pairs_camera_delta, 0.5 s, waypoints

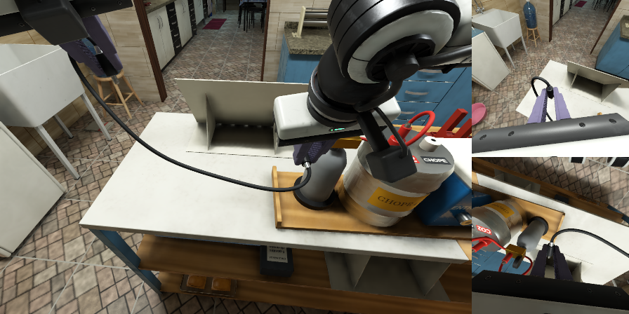R 129 -1 381, 11 35 93, -99 14 7, 17. L -195 -142 304, -23 3 97, 89 -39 22, 17. Base. Head -5 44. Camera 526, 0 -72 -70

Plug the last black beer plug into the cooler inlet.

R: position x=+0 y=-21 z=-49 rotation rx=-4.1 ry=-0.2 rz=-9.9 grip=-17 | L: position x=-8 y=-18 z=-20 rotation rx=+3.2 ry=-4.0 rz=+8.7 grip=-17 | base forward=+0 left=+0 turn_left=+0.0 | head pan=+0.1 tilt=+0.0
